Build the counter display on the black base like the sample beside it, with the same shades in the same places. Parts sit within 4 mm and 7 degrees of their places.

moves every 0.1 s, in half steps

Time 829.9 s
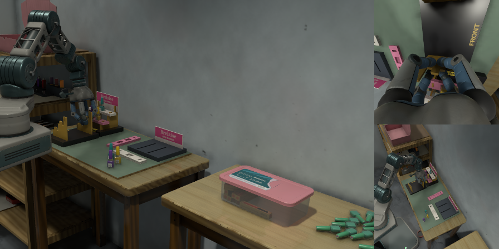C516 R393632719519597485493517598009t500486656i514500657m500513657r487500657e365522678

R500504500
hold
R500500500
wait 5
Rt500509495i483501490m501484491r516501491
Rt500504498i492500496m500492496r508500496
Rt500499500i501500500m500501500r499500500
Rt500498500i502500500m500502500r498500500
Rt500496500i504500500m500504500r496500500
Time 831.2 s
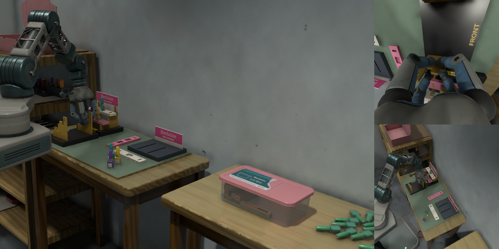C516 R393632719519597485493517598013t500484657i516500657m500515657r484500657e365522678

Rt500490500i510500500m500510500r489500500
Rt500489501i511500500m500512500r488500500
Rt500494501i508500500m500508500r492500500
Ri503500500m500503500r497500500
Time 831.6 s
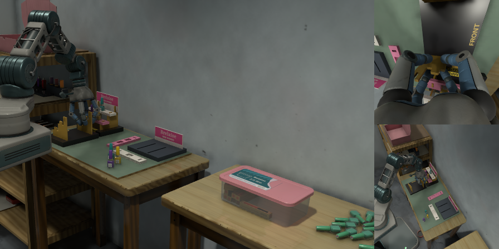C516 R393632719519597485493517598033t500474658i526500657m500526657r474500657e365522678

hold
Ri499500500r501500500
hold
hold
